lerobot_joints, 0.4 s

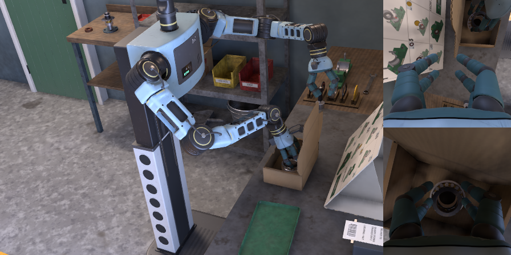R joints 43 13 -72 83 26 -71 139, 512 16 55, 40 12 -91, 30 -95 1, 49, tips 19 -32 131, 19 33 131, -19 37 131, -19 -36 131. L joints 64 44 -56 91 75 -82 40, 574 176 261, 25 -31 -92, -97 -5 -25, 33, tips 19 25 131, 19 -24 131, -19 -24 131, -19 25 131. Torso joints 842. Base. Camera 908 -1331 1160, -44 71 -55, 88 45 -13
{"right_j1.pos": 43.2, "right_j2.pos": 13.1, "right_j3.pos": -71.9, "right_j4.pos": 82.7, "right_j5.pos": 25.7, "right_j6.pos": -70.9, "right_j7.pos": 138.9, "right_grip.pos": 44, "right_thumb_x.pos": 18.7, "right_thumb_y.pos": -32.5, "right_thumb_z.pos": 131.4, "right_index_x.pos": 18.6, "right_index_y.pos": 32.9, "right_index_z.pos": 131.2, "right_middle_x.pos": -18.6, "right_middle_y.pos": 36.7, "right_middle_z.pos": 131.3, "right_ring_x.pos": -18.6, "right_ring_y.pos": -36.5, "right_ring_z.pos": 131.2, "left_j1.pos": 63.5, "left_j2.pos": 43.9, "left_j3.pos": -56.1, "left_j4.pos": 91.1, "left_j5.pos": 75.4, "left_j6.pos": -81.5, "left_j7.pos": 39.9, "left_grip.pos": 29, "left_thumb_x.pos": 18.6, "left_thumb_y.pos": 24.6, "left_thumb_z.pos": 131.1, "left_index_x.pos": 18.6, "left_index_y.pos": -24.2, "left_index_z.pos": 131.1, "left_middle_x.pos": -18.6, "left_middle_y.pos": -24.2, "left_middle_z.pos": 131.2, "left_ring_x.pos": -18.6, "left_ring_y.pos": 24.5, "left_ring_z.pos": 131.4, "t1.pos": 841.8, "forward.pos": 0.0, "left.pos": 0.0, "turn_left.pos": 0.0}

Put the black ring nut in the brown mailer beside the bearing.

{"right_j1.pos": 43.0, "right_j2.pos": 13.1, "right_j3.pos": -72.1, "right_j4.pos": 82.2, "right_j5.pos": 25.5, "right_j6.pos": -70.3, "right_j7.pos": 138.9, "right_grip.pos": 49, "right_thumb_x.pos": 18.7, "right_thumb_y.pos": -39.1, "right_thumb_z.pos": 131.4, "right_index_x.pos": 18.6, "right_index_y.pos": 39.6, "right_index_z.pos": 131.2, "right_middle_x.pos": -18.6, "right_middle_y.pos": -0.4, "right_middle_z.pos": 120.3, "right_ring_x.pos": -18.6, "right_ring_y.pos": -0.4, "right_ring_z.pos": 120.3, "left_j1.pos": 63.5, "left_j2.pos": 43.9, "left_j3.pos": -56.1, "left_j4.pos": 91.1, "left_j5.pos": 75.4, "left_j6.pos": -81.5, "left_j7.pos": 39.9, "left_grip.pos": 29, "left_thumb_x.pos": 18.6, "left_thumb_y.pos": 24.5, "left_thumb_z.pos": 130.3, "left_index_x.pos": 18.6, "left_index_y.pos": -24.1, "left_index_z.pos": 131.2, "left_middle_x.pos": -18.6, "left_middle_y.pos": -24.0, "left_middle_z.pos": 131.2, "left_ring_x.pos": -18.6, "left_ring_y.pos": 24.4, "left_ring_z.pos": 131.5, "t1.pos": 841.8, "forward.pos": 0.1, "left.pos": -0.1, "turn_left.pos": 0.0}
